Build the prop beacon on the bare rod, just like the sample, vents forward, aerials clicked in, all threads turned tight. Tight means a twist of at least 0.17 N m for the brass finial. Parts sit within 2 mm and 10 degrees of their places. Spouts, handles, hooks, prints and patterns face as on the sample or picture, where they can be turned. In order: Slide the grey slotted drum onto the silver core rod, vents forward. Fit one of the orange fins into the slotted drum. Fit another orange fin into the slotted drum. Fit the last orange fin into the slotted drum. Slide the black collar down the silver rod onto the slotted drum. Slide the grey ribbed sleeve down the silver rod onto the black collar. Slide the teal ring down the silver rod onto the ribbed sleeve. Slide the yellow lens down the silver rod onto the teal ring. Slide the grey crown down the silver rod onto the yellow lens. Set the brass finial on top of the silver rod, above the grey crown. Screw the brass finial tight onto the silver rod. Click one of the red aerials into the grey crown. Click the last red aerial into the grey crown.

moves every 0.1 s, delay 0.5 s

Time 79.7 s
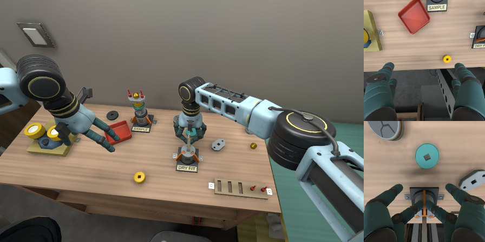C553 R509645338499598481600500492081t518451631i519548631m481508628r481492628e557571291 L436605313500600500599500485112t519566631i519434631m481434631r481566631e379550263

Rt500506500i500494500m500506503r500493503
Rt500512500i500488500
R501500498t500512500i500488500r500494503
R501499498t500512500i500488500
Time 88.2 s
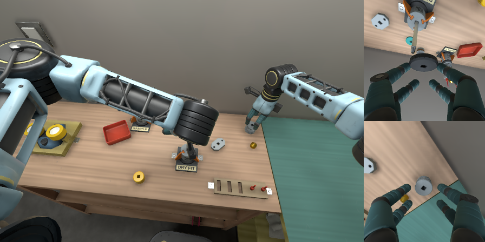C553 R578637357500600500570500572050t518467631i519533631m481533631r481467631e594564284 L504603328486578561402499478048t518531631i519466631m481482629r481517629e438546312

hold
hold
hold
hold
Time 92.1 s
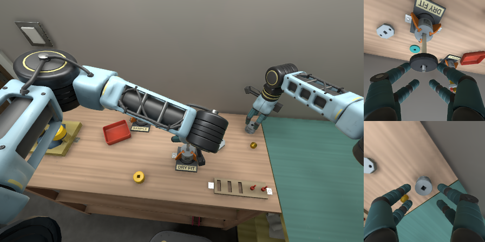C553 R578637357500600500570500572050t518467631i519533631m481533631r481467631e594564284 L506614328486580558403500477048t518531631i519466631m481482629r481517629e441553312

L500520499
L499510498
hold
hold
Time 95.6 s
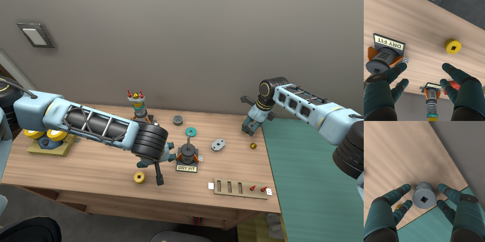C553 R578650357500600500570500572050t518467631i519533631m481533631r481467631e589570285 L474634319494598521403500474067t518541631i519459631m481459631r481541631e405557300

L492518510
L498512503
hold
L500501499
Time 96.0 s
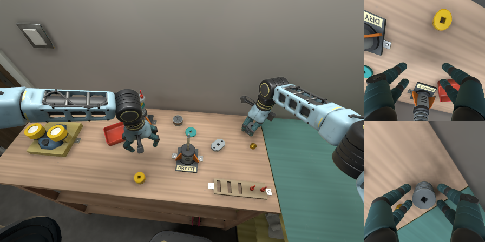C553 R578650357500600500570500572050t518467631i519533631m481533631r481467631e589570285 L463638333499600504404500473067t518541631i519459631m481459631r481541631e400557296

hold
hold
hold
hold
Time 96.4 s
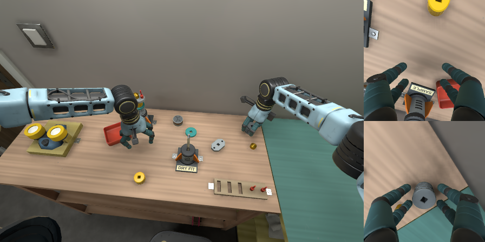C553 R578650357500600500570500572050t518467631i519533631m481533631r481467631e589570285 L460644337501600500404500473067t518541631i519459631m481459631r481541631e401559297

L501499499
R499499498
hold
L501499499
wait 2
Rt500512500i500488500m500489500r500512500
hold
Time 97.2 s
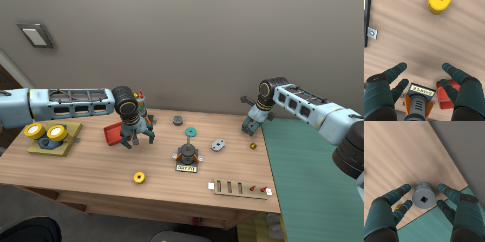C553 R577650357500600500570500572050t518467631i519533631m481533631r481467631e589570285 L460644337500600500404500473067t518541631i519459631m481459631r481541631e401559297

Rt500512500i500488500m500488500r500512500
Rt500505500i500495500m500489500r500510500
Rm500501500r500499500
Rt500505498i500492498m500494498r500507498
Rt500509497i500486496m500487496r500513496
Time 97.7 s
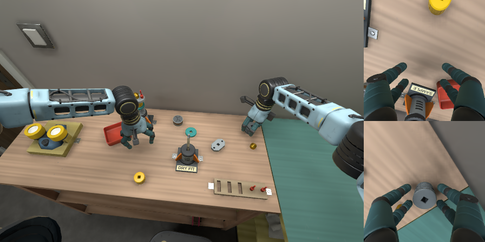C553 R577650357500600500570500572034t518475631i519526631m481527631r481474631e589570285 L460644337500600500404500473067t518541631i519459631m481459631r481541631e401559297

Rt500509497i500485495m500486495r500514495
R499494497
R497483496i500487495
R487472492500501500500m500487496r500513495
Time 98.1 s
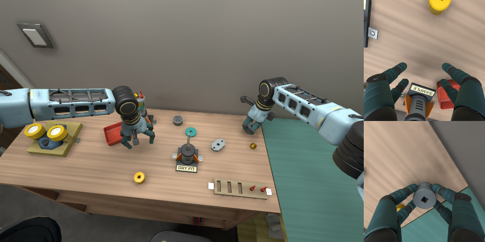C553 R577650357500600500570500572027t518479631i519522631m481524631r481477631e589570285 L460644337500600500404500473067t518541631i519459631m481459631r481541631e401559297

R472464485500504500500i500487495r500514495
R457461478500506500500t500509497i500486495m500486495r500515495e514480498
R446460473500507500500t500510496i500484494m500484494r500517494
R440460471500508500500t500511496i500482493m500482494r500519493
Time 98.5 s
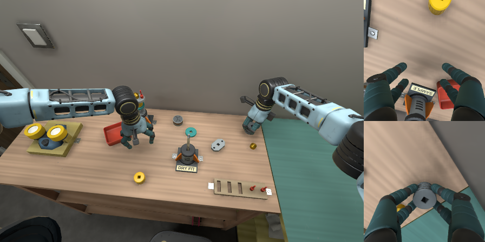C553 R577648357500600500570500572023t519481631i519520631m481522630r481479631e591569285 L460644337500600500404500473067t518541631i519459631m481459631r481541631e401559297

R437460469499508500500
R436461469499508501500
R436461469499508501500
R437461469499508501500e480484513
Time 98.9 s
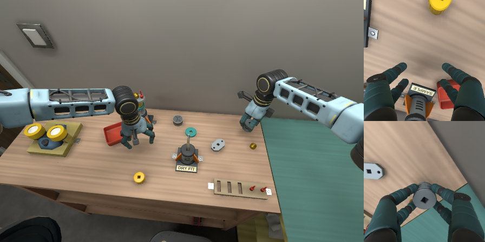C553 R567638352500600501573500569023t519481630i519520631m481521630r481479631e596563283 L460644337500600500404500473067t518541631i519459631m481459631r481541631e401559297

R437460470499508501500e476482514
R437461470500508500500
R437461470500508500500
R442466471500508500500
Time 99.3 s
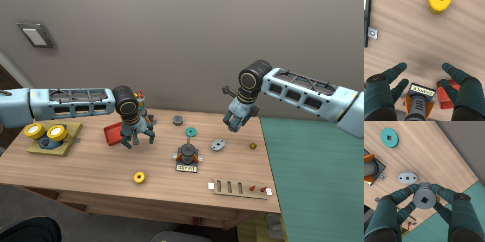C553 R544623341500600501579499561022t519481630i519520631m481521630r481479630e595558285 L460644337500600500404500473067t518541631i519459631m481459631r481541631e401559297

R449475474499507501500
R462488480499505501500
R477501488
R490507494
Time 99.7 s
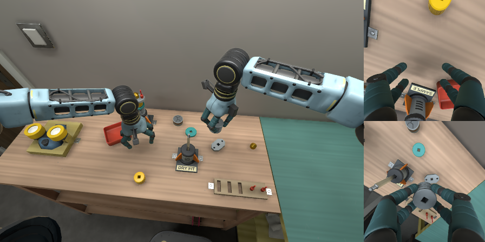C553 R525611333500600501584499554022t519481630i519520631m481521630r481479630e587552289 L460644337500600500404500473067t518541631i519459631m481459631r481541631e401559297

R498508497
hold
hold
hold
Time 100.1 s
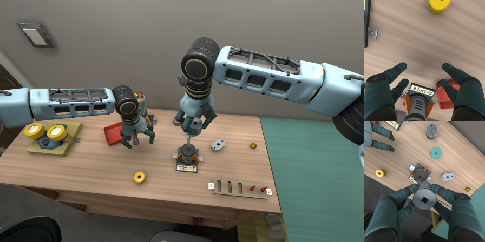C553 R508604325500600500588500547022t519481630i519520631m481521630r481479630e578550292 L460644337500600500404500473067t518541631i519459631m481459631r481541631e402559297

hold
hold
hold
hold
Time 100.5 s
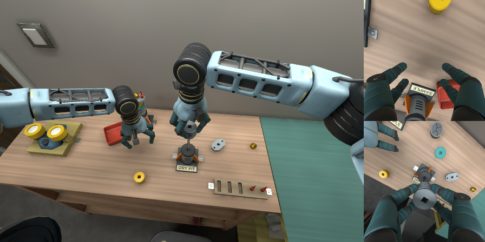C553 R507606324500600500588500547022t519481630i519520631m481521630r481479630e577551292 L460644337500600500404500473067t518541631i519459631m481459631r481541631e401559297

hold
R502500499
hold
hold
Rt499510497i501482493m501482493r501519493
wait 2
R501500499
R500502500
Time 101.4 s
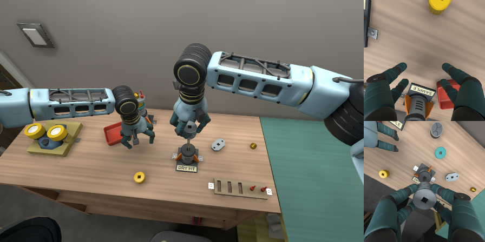C553 R508606325500600500588500547022t519481630i519520631m481521630r481479630e577551292 L460644337500600500404500473067t518541631i519459631m481459631r481541631e401559297

R500504500
R500506499500499500500
R501506499
R501506498
R501506498
R501506498
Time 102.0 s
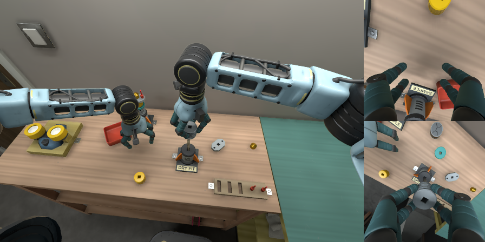C553 R507607325500600500588500547022t519481630i519520631m481521630r481479630e577552293 L460644337500600500404500473067t518541631i519459631m481459631r481541631e401559297

R501506499
R501506499
R501506499
R501506498e500498500
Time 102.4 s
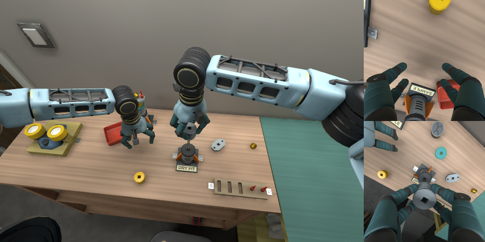C553 R507609325500600500588500548022t519481630i519520631m481521630r481479630e577553293 L460644337500600500404500473067t518541631i519459631m481459631r481541631e401559297

Re500498500
R501502499
hold
hold
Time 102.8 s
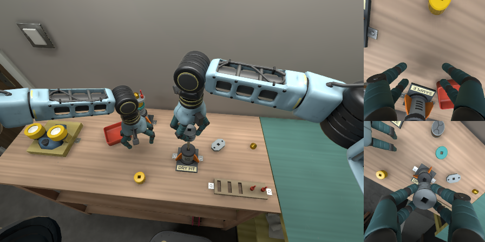C553 R507611325500600500588500548022t519481630i519520631m481521630r481479630e577554292 L460644337500600500404500473067t518541631i519459631m481459631r481541631e401559297

Ri501482493m501482493r501519493
Ri501482493m501482493r501519493
R501501498i501482493m501482493r501519493 Lt500495500i500505500m500505500r500495500
R501509498i501482493m501482493r501519493
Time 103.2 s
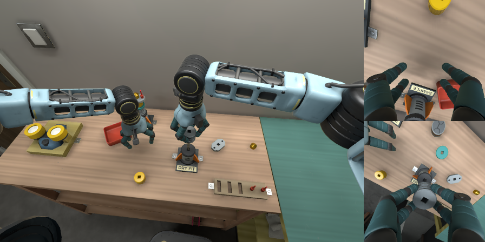C553 R507613325500600500588500548022t519481630i519520631m481521630r481479630e577553293 L460644337500600500404500473067t518541631i519459631m481459631r481541631e401559297

R501520498i501482493m501482493r501519493 Lt500499500i500501500m500501500r500499500
R500531499i501482493m501482493r501519493 Lt500494499i500510499m500510499r500490499
R500537499i501482493m501482493r501519493 Lt500499500i500501500m500501500r500499500
R501538499i501482493m501482493r501519493 Lt500493500i500509499m500509499r500491499
R501534499i501482493m501482493r501519493 Lt500501500i500498500m500497500r500503500
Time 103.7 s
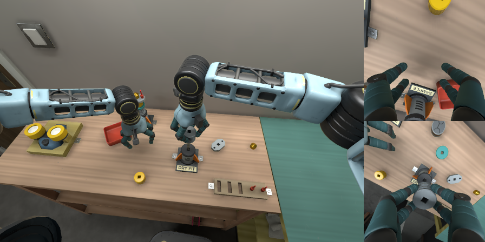C553 R507614325500600500588500548022t519481630i519520631m481521630r481479630e577554293 L460644337500600500404500473060t518538631i519462631m481462631r481538631e401559297

R501526499i501482493m501482493r501519493 Lt500502500
R501517499i501482493m501482493r501519493
Ri501482493m501482493r501519493
R501503498i501482493m501482493r501519493
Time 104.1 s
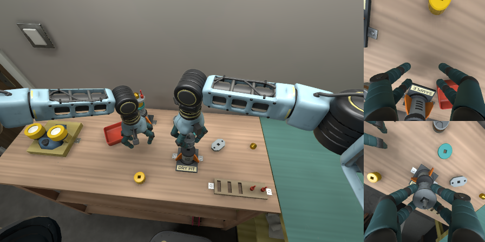C553 R507625325500600499588500548022t519481630i519520631m481521630r481479630e576560292 L460644337500600500404500473052t518534631i519466631m481467631r481533631e401559297

Ri501482493m501482493r501519492 Li500499500
Ri501482493m501482493r501519492
Ri501482493m501482493r501519492
Ri501482493m501482493r501519493
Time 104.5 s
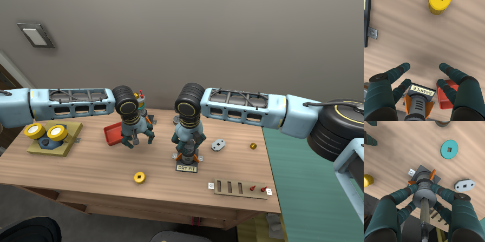C553 R507632325500600500588500548022t519481630i519520631m481521630r481479630e575563292 L460644337500600500404500473055t518536631i519465631m481464631r481536631e401559297

Rt500505499i501491497m501491497r501510497
R501499499t500501500i500501500m500501500r500500501
Rt500498500i500502500m500502500r500498500
Rt500496500i500504500m500504500r500496500
Rt500488500i500510500m500510500r500490500
Rt500485500i500513500m500513500r500487500
Rt500491500i500509500m500507500r500491500
Rr500496500
Ri500501500
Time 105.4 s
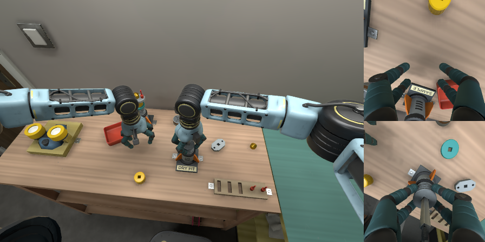C553 R507632325500600500588500548026t519479631i519522631m481524630r481478631e575563292 L460644337500600500404500473056t518536631i519464631m481464631r481536631e401559297

hold
hold
hold
R501489499t500497500i500504500m500503500r500497500
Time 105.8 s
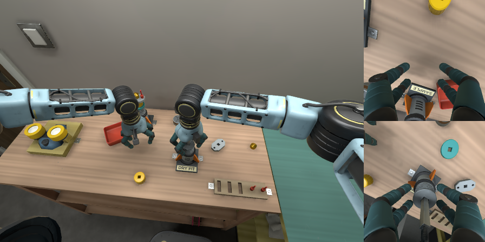C553 R507632325500600500588500548051t519466631i519533631m481534631r481466631e575563292 L460644337500600500404500473056t518536631i519464631m481464631r481536631e401559297

R502479498500498500500e503489501
R507467493501493500500r500497500e511483500
R513465486500486500500e518480498 L502499499
R524477476500475500500 L512498502
R533495470500466500500 L524496506
R541509473500459500500 L543494513e536501524
R545515483499456499500 L558492518
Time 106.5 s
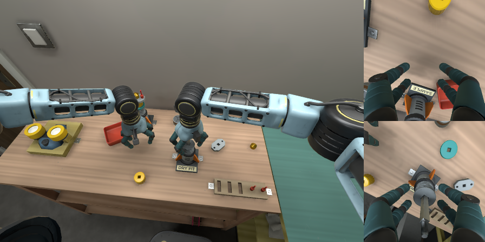C553 R508628325500600500587500549056t519464631i519536631m481536631r481464631e577561292 L460644337500600500404500473056t518536631i519464631m481464631r481536631e402559297

R547517498499455499500 L569491523
R548517511499455499500 L574490524
R547517521500456500500e522501486 L577490524
R547516526500457500500e518499488 L575491523
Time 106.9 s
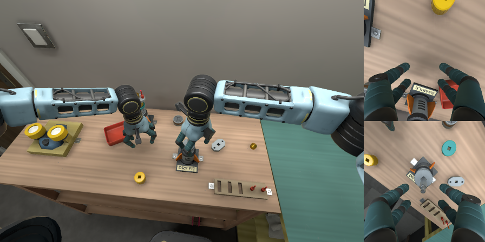C553 R517623317500600501565499576057t519463631i519537631m481536631r481463631e589557289 L467643339500600500404500473056t518536631i519464631m481464631r481536631e407560301

R546515528500458499500 L568496520
R546514528500458499500 L555503517
R545515528500458499500 L536510510
R542515527501460500500 L518514505
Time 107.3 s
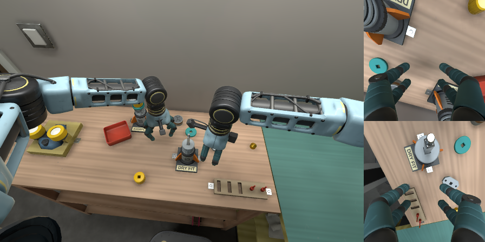C553 R532628318500600500517500598057t519463631i519537631m481536631r481463631e599558282 L490640347500600499404500473056t518536631i519464631m481464631r481536631e428561310

R535518523501466500500 L505512501
R527521518501473499500 L500507500
R516522510501483499500
R508519505501491499500
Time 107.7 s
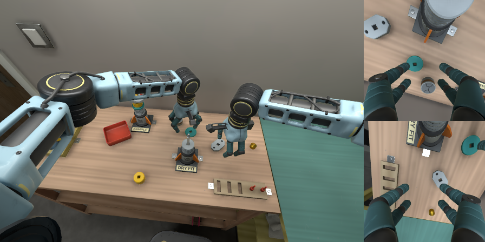C553 R548633328500600499469500595057t519463631i519537631m481536631r481463631e603558279 L510640354500600499404500473056t518536631i519464631m481464631r481536631e450564311

R502512501
hold
R499501499500500500500
hold
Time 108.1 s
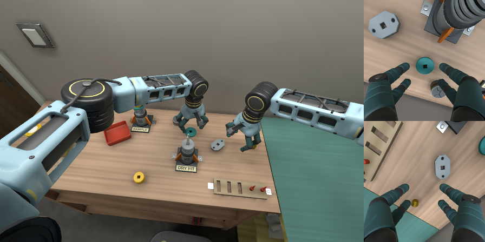C553 R559640335500600500439500579057t519463631i519537631m481536631r481463631e604561278 L512644354500600500404500473056t518536631i519464631m481464631r481536631e453566310

hold
hold
hold
hold
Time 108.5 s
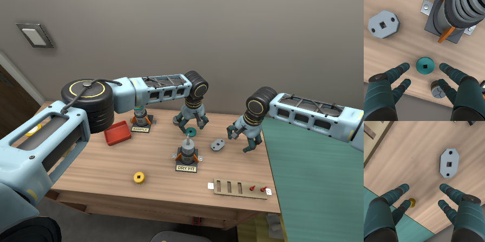C553 R559644336500600500436500577057t519463631i519537631m481536631r481463631e603563278 L512644354500600500404500473056t518536631i519464631m481464631r481536631e452566310

R498499499 L498500499
hold
R498499499
hold
L499499498
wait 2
L499506499
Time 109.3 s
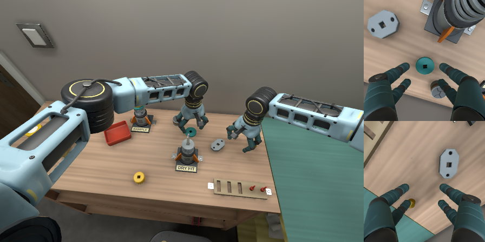C553 R559644336500600500436500577057t519463631i519537631m481536631r481463631e603563278 L511644355500600500404500473056t518536631i519464631m481464631r481536631e452566310

L498514499
L498521499
L498523499e512510496
R499499499 L499520499
L499515499
L499508499
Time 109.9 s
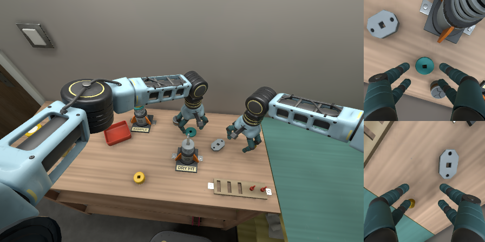C553 R559644336500600500436500577057t519463631i519537631m481536631r481463631e603563278 L511645355500600500404500473056t518536631i519464631m481464631r481536631e453567310

L499504499
hold
hold
hold
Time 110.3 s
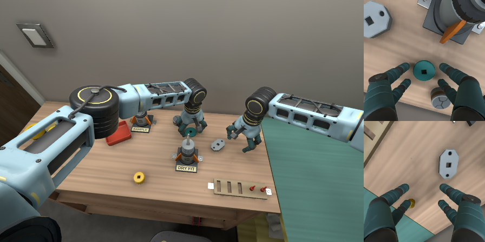C553 R559644336500600500436500577057t519463631i519537631m481536631r481463631e603563278 L511653354500600500404500473056t518536631i519464631m481464631r481536631e456570308

hold
hold
Lt500488500i500512500m500512500r500488500
hold
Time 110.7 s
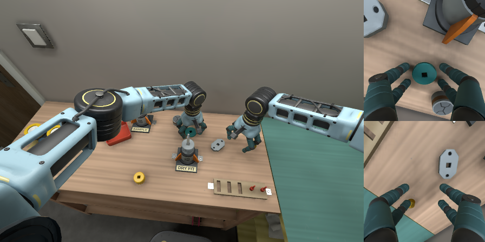C553 R559644336500600500436500577057t519463631i519537631m481536631r481463631e603563278 L511654355500600500404500473056t518536631i519464631m481464631r481536631e456571308

Lt500488500i500512500m500512500r500488500
Lt500498500i500502500m500502500r500499500
Lt500497499i500506499m500506499r500495499
Lt500494498i500511497m500511497r500490497
Lt500492497i500513496m500513496r500487496
Lt500493498r500488497
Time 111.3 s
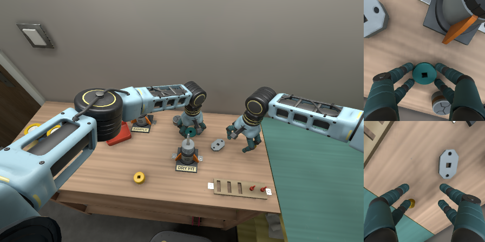C553 R559644336500600500436500577057t519463631i519537631m481536631r481463631e603563279 L511654355500600500404500473034t519525631i519475631m481475631r481526631e456571308

L498494498i500511497
L498485497m500511497
L498470494500503500500
L497456488500507500500
L497444480500511500500
L496437474500514500500e471466508
L495434470499516501500e473464505
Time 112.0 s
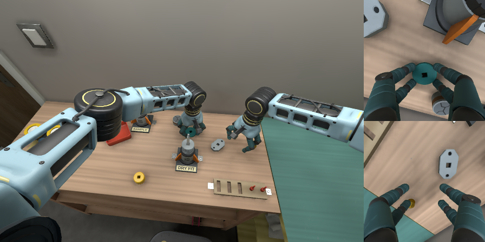C553 R559644336500600500436500577057t519463631i519537631m481536631r481463631e603563278 L511654355500600500404500473032t519524630i519476631m481476630r481525630e455570309

L494434467499517501500e476465503
L494438463499518501500e476469501
L493443457499518500500e478474499
L492456454499516501500e479479497
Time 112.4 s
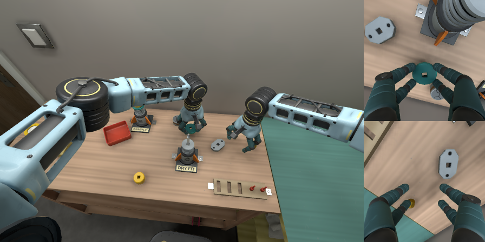C553 R559644336500600500436500577057t519463631i519537631m481536631r481463631e603563278 L511636349501600501401501483032t519524630i519476631m481476630r481525630e446561311

Re499499502 L492471455499514501500e483485498
L494488464499510501500
L497500477
L499507489499503500500
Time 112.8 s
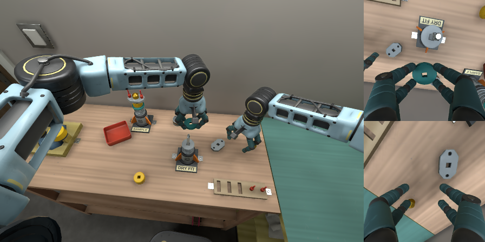C553 R559644336500600500436500577057t519463631i519537631m481536631r481463631e603563278 L509618340500600501400500500032t519524630i519476631m481476630r481525630e437550312

L499507496
L499504498499501500500
hold
hold
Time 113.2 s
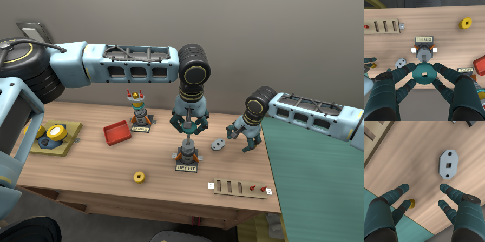C553 R559643336500600500436500577057t519463631i519537631m481536631r481463631e603562279 L507608325500600501401500516032t519524630i519476631m481476630r481525630e432546311

hold
hold
hold
L499500499501500500500
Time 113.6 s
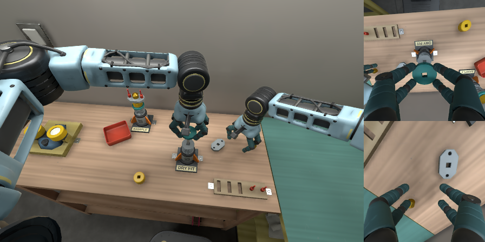C553 R559644336500600500436500577057t519463631i519537631m481536631r481463631e603562279 L507610324500600500402500517032t519524630i519476631m481476630r481525630e432547311

L499501499502500500500
L499503499
L500505499
L500506499501500500500
L500506499
L499506499501501499500
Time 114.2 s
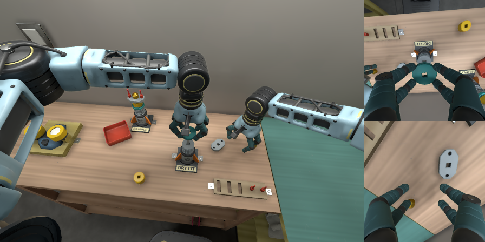C553 R559644336500600500436500577057t519463631i519537631m481536631r481463631e603562279 L507611324500600501402500517032t519524630i519476631m481476630r481525630e432547311

L499506498
L499506499
L499506499500500500500
L500507499
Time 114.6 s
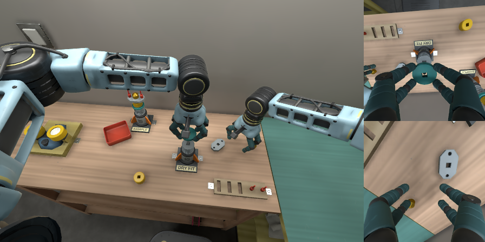C553 R559644336500600500436500577057t519463631i519537631m481536631r481463631e603562279 L507613325500600502402499517032t519524630i519476631m481476630r481525630e432548311

L500506499
L500505499
hold
hold
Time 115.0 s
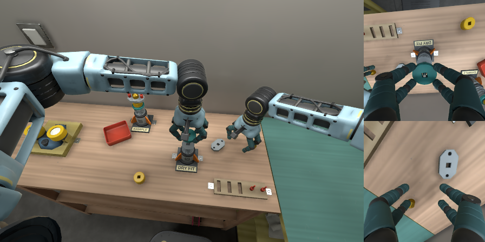C553 R559644336500600500436500577057t519463631i519537631m481536631r481463631e603562279 L507615325500600502402500518032t519524630i519476631m481476630r481525630e432549311

hold
L499508499
L499517499
L499523499
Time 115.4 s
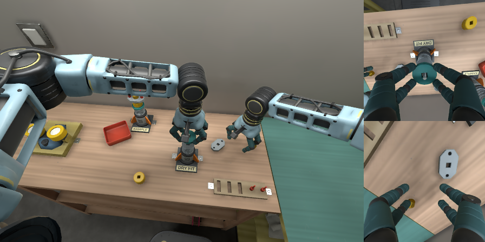C553 R559644336500600500436500577057t519463631i519537631m481536631r481463631e603562279 L507617325500600502402500518032t519524630i519476631m481476630r481525630e432550311

L499524498
L499519498
L499513498
L499507499
hold
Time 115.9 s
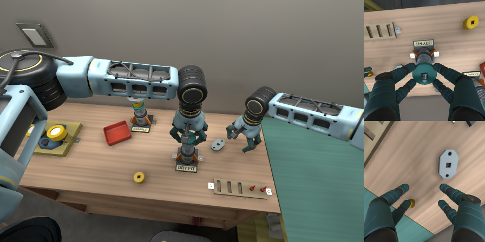C553 R559644336500600500436500577057t519463631i519537631m481536631r481463631e603562279 L507620325500600502402500518032t519524630i519476631m481476630r481525630e432552312

hold
hold
Lt500497500i500505499m500506499r500494499
Lt500501500i500501500m500501500r500500499
